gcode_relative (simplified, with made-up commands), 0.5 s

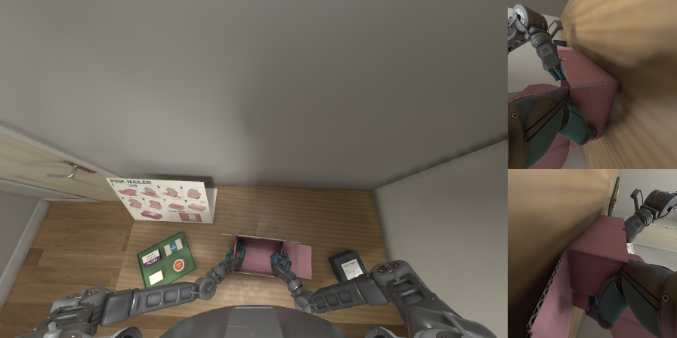R 144 -126 38, 88 -13 -45, 14 99 1, 0, tips 17 37 106, 19 51 108, 6 45 63, -10 43 56. L 159 92 31, 78 1 -63, 9 99 13, 4, tips 11 -41 123, 20 -61 123, 3 -60 123, -12 -63 122. Base. Head 0 69. Camera 216 0 951, 36 0 -93, 0 -100 0

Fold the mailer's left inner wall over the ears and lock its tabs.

T2 G91 G1 X-0.6 Y0.0 Z-10.5 A0.0 B0.0 C0.0 S0.0
T2 M100 (thumb) -1.6 9.6 5.4
T2 M100 (index) 0.3 -6.4 1.4
T2 M100 (middle) 0.5 -2.4 0.2
